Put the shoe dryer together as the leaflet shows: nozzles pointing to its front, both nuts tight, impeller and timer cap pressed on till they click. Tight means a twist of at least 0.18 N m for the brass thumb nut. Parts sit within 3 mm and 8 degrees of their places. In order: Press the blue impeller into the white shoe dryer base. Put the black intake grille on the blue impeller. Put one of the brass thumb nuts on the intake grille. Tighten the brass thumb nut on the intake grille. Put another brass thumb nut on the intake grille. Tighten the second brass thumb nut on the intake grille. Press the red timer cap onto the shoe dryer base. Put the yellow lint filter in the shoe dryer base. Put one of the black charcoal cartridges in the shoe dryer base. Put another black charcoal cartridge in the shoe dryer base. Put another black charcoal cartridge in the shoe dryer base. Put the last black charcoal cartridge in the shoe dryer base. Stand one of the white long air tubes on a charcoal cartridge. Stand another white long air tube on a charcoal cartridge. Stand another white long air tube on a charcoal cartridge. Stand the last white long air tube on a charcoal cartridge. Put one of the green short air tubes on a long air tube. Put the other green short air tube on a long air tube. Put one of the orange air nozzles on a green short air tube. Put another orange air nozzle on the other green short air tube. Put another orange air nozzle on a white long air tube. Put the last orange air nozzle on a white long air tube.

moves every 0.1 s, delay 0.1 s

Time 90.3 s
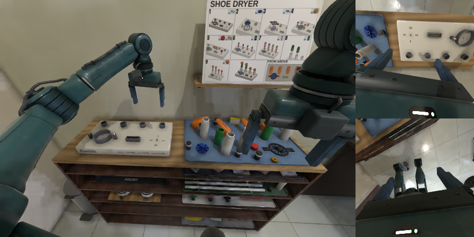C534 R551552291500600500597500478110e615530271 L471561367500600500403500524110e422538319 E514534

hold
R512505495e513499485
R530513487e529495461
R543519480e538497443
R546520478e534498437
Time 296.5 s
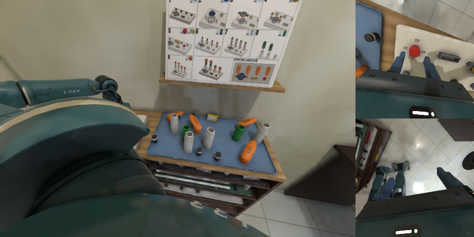C541 R608571202500600500566500425110e595538131 L436607356501600500400501507049e393533296 E549541

B456491497
B451490496
B455491496
B468494497
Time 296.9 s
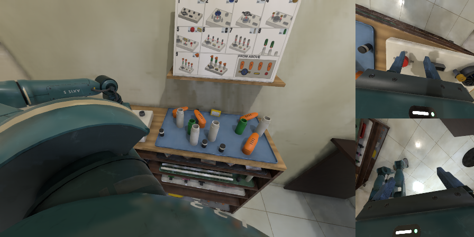C541 R608571202500600500566500425110e593538130 L436607356501600501400501507049e392533295 E549541

B485497499
hold
hold
hold
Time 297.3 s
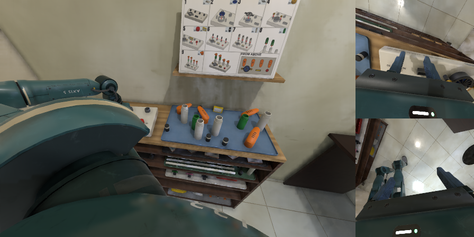C541 R608571202500600500566500425110e595538131 L436607356501600501400501507049e393533296 E549541

hold
hold
hold
L509498500499495500531
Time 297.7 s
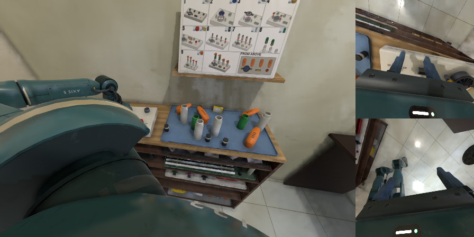C541 R608571202500600500566500425110e595538131 L436607356501600501400501507049e393533296 E549541

L519496500498489500500
L531493501496482500500
L540491501495477499500
L545490501494474499500
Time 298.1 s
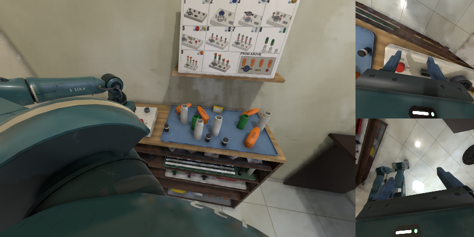C541 R608571202500600500566500425110e595538131 L446605356501600497401501488076e396533305 E549541

L547490501494473498500
L548490502494473497500e516510531
L549489502494473497500
L549489501495473497500
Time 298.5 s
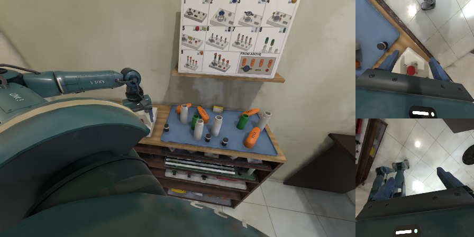C541 R608571202500600500566500425110e595538131 L465601357507599489413501451080e403537318 E549541

L550490501495472496500
L549490502496473495500
L551490502496473494500
L551491502497473494500
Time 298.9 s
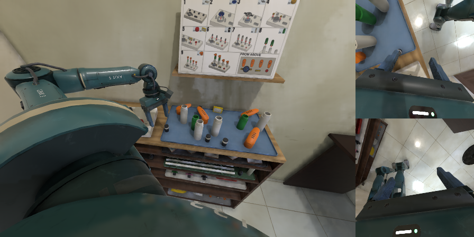C541 R608571202500600500566500425110e595538131 L486597357518598487438501421080e412539329 E549541

L551491502497472494500
L551491503498472494500
L550492504498473494500
L550492505499473494500
